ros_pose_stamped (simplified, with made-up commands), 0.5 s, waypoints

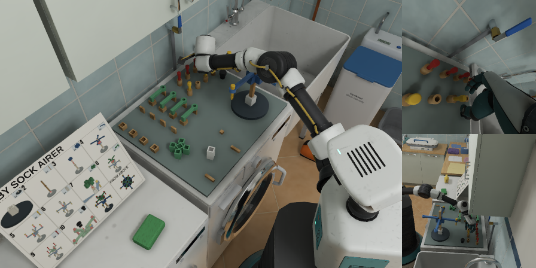R 503 -724 947, -26 -15 -95, 50 -87 0, 34, tips 15 23 125, 24 71 125, 7 72 125, -10 40 66, -21 39 60. Base. Camera 353 383 1901, 9 -61 -79, -99 -15 0
pose: {position: {x: 0.5035, y: -0.7244, z: 0.9473}, orientation: {x: 0.955, y: 0.256, z: -0.147, w: 0.037}}
gripper: {position: 0.0339}
thumb: {thumb_x: 0.0151, thumb_y: 0.0225, thumb_z: 0.1246}
index: {index_x: 0.0239, index_y: 0.0713, index_z: 0.1254}
middle: {middle_x: 0.0065, middle_y: 0.0716, middle_z: 0.1252}
ring: {ring_x: -0.0098, ring_y: 0.0400, ring_z: 0.0659}
little: {little_x: -0.0210, little_y: 0.0388, little_z: 0.0597}
base: {forward: 0.0000, left: 0.0000, turn_left: 0.000}

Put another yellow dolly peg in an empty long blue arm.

pose: {position: {x: 0.5041, y: -0.7240, z: 0.9343}, orientation: {x: 0.955, y: 0.256, z: -0.147, w: 0.037}}
gripper: {position: 0.0311}
thumb: {thumb_x: 0.0151, thumb_y: 0.0256, thumb_z: 0.1246}
index: {index_x: 0.0239, index_y: 0.0688, index_z: 0.1254}
middle: {middle_x: 0.0065, middle_y: 0.0691, middle_z: 0.1252}
ring: {ring_x: -0.0099, ring_y: 0.0401, ring_z: 0.0656}
little: {little_x: -0.0207, little_y: 0.0387, little_z: 0.0597}
base: {forward: -0.0001, left: -0.0002, turn_left: -0.001}
